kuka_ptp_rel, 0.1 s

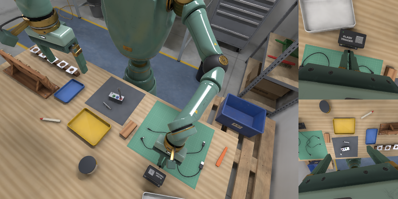R joints 120 -5 -107 49 -96 113 -171, 536 23 349, 0 0 -100, 8 -100 0, 110. L joints 62 49 -61 65 85 -70 28, 621 421 72, 42 -3 -91, -8 -100 -1, 6. Torso joints 382. Base. Camera 739 381 683, -51 -18 -84, -43 90 7

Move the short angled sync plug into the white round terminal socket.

L: PTP_REL {A1 0.23, A2 -0.62, A3 0.02, A4 -0.96, A5 -0.05, A6 0.05, A7 -0.43}
L: GRIP(0.1)
